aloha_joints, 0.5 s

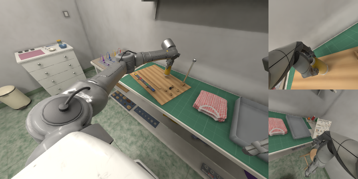R joints 134 60 -93 134 -68 102 -31, 350 -162 322, 0 0 -100, 54 -84 0, 104, tips 9 -10 133, 25 112 135, 7 113 135, -11 113 131. L joints 74 40 -63 60 59 -60 39, 887 261 125, 1 0 -100, -100 0 -1, 38, tips 14 -24 134, 25 -78 135, 7 -77 135, -11 -45 61. Torso joints 647. Base. Camera 121 51 549, 56 45 -70, 62 -78 0
[1.298, 0.700, -1.095, 1.041, 1.026, -1.048, 0.675, 0.37, 0.014, -0.024, 0.134, 0.025, -0.078, 0.135, 0.007, -0.077, 0.135, -0.011, -0.045, 0.061, 2.330, 1.039, -1.616, 2.336, -1.188, 1.780, -0.547, 1.00, 0.009, -0.010, 0.133, 0.025, 0.112, 0.135, 0.007, 0.113, 0.135, -0.011, 0.113, 0.131, 0.647, 0.000, 0.000, 0.000]

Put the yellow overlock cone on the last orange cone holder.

[1.272, 0.832, -1.061, 1.552, 0.956, -1.264, 0.957, 0.22, 0.014, -0.038, 0.131, 0.025, -0.072, 0.134, 0.007, -0.072, 0.133, -0.011, -0.047, 0.060, 2.330, 1.039, -1.616, 2.334, -1.188, 1.781, -0.549, 1.00, 0.009, -0.010, 0.133, 0.025, 0.112, 0.135, 0.007, 0.113, 0.135, -0.011, 0.113, 0.131, 0.647, 0.000, 0.000, 0.000]
